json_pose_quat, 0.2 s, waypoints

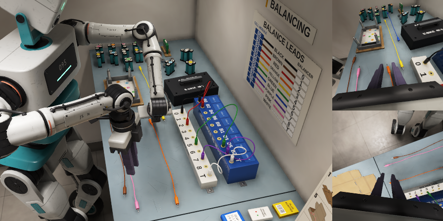R 459 -220 192, 9 0 -100, 0 100 0, 24. L 392 194 54, -31 64 -71, 90 44 0, 30. Base. Camera 730 -879 982, -19 75 -63, 97 25 0
{"right": {"position": [0.459, -0.220, 0.192], "rotation": [0.043, 0.002, 0.999, 0.002], "gripper": 0.024}, "left": {"position": [0.392, 0.194, 0.054], "rotation": [0.326, -0.488, -0.784, -0.202], "gripper": 0.030}, "base": [0.000, 0.000, 0.000]}

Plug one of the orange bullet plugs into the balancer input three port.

{"left": {"position": [0.392, 0.195, 0.032], "rotation": [0.322, -0.503, -0.775, -0.208], "gripper": 0.035}}
